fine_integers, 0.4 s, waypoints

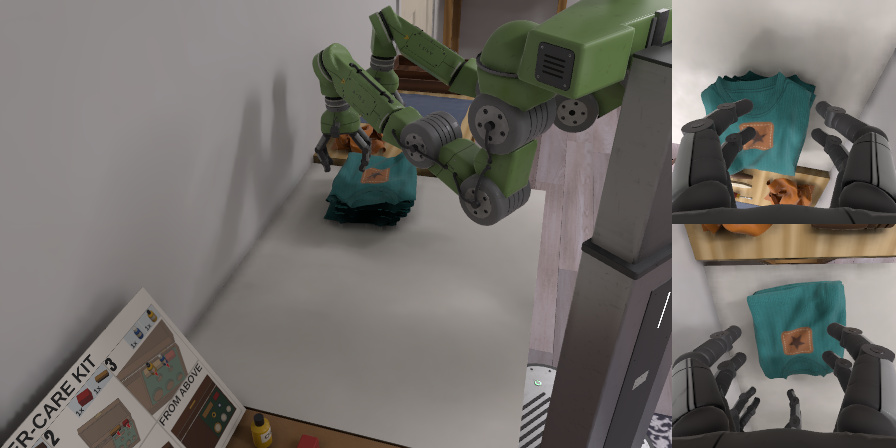R 617 97 204, 7 10 -99, -78 -62 -11, 96, tips 18 -55 147, 18 56 147, -18 55 146, -18 -56 147. L 542 247 166, -6 -4 -100, 69 72 -7, 70, tips 18 43 147, 18 -43 147, -18 -42 147, -18 43 146. Base. Camera -579 984 916, 70 -43 -57, -56 -83 -5
61699,9742,20357,-27267,13066,-243,9576,1801,-5538,14654,1842,5638,14677,-1842,5547,14630,-1842,-5612,14678,54182,24693,16579,-11642,-28770,939,6978,1839,4299,14653,1842,-4280,14683,-1842,-4246,14651,-1842,4283,14637,0,0,0

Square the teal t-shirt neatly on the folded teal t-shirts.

58311,9129,19500,-27252,12453,-616,6615,1804,-4311,14659,1842,3725,14675,-1842,3511,14629,-1842,-3707,14677,54146,24670,16617,-11642,-28776,934,7035,1839,4324,14654,1842,-4315,14684,-1842,-4281,14652,-1842,4318,14638,5,-4,-4
